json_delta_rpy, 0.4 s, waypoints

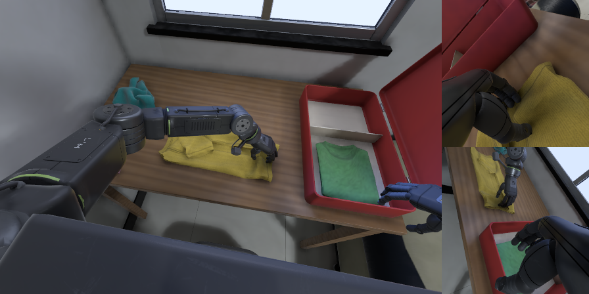R 278 -338 192, 0 1 -100, 77 64 0, 50, tips 12 8 104, 18 71 105, 3 70 105, -11 71 103, -23 73 92. L 462 -72 15, 0 0 -100, 0 100 0, 33, tips 12 -17 105, 18 -62 105, 3 -63 105, -11 -63 103, -23 -65 92. Base. Head 10 58. Camera 119 10 612, 52 9 -85, 17 -98 0

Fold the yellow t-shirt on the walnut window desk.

{"right": {"position": {"x": 0.3, "y": -0.1, "z": -0.1}, "grip": 0.63, "thumb": {"thumb_x": 0.1, "thumb_y": -0.7, "thumb_z": 0.0}, "index": {"index_x": 0.0, "index_y": 0.1, "index_z": 0.0}, "middle": {"middle_x": 0.0, "middle_y": 0.1, "middle_z": 0.0}, "ring": {"ring_x": 0.0, "ring_y": 0.1, "ring_z": 0.0}, "little": {"little_x": 0.1, "little_y": 0.0, "little_z": 0.0}}, "left": {"position": {"x": -0.2, "y": 0.1, "z": -1.6}, "rotation": {"roll": 0.1, "pitch": 0.1, "yaw": 0.0}, "grip": 0.36, "thumb": {"thumb_x": 1.0, "thumb_y": -6.5, "thumb_z": -1.2}, "index": {"index_x": 0.0, "index_y": 2.7, "index_z": 0.2}, "middle": {"middle_x": 0.0, "middle_y": 1.5, "middle_z": 0.0}, "ring": {"ring_x": 0.0, "ring_y": 4.8, "ring_z": 0.0}, "little": {"little_x": 0.0, "little_y": 4.7, "little_z": 0.0}}, "base": {"forward": -0.2, "left": 0.0, "turn_left": 0.0}, "head": {"pan": -0.1, "tilt": 0.0}}
